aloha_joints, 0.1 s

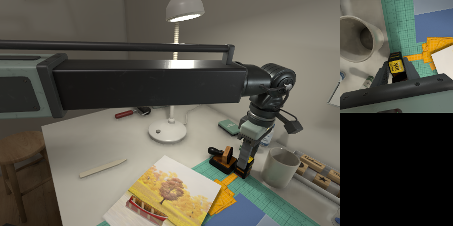R joints 71 327 0 -90 -121, 321 -805 58, 0 -1 -100, -76 65 -1, 38. Torso joints 565. Camera -103 -610 438, 86 10 -49, 14 -99 5
[1.247, 0.327, 0.000, -1.563, -2.110, 0.34, 0.565]

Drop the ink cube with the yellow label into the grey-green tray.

[1.246, 0.328, -0.001, -1.563, -2.110, 0.31, 0.589]
